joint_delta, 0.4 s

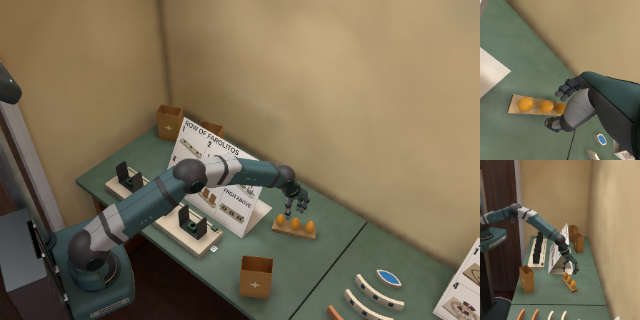R joints 1 58 63 32 -19, 760 -6 115, -16 -19 -97, 95 25 -21, 51, tips 15 14 124, 24 80 125, 6 80 125. Torso joints 688. Base. Camera 42 -846 1451, 35 61 -70, 88 -48 2

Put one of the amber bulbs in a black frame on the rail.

R501511486489472499t501500500i500500500 B500500500
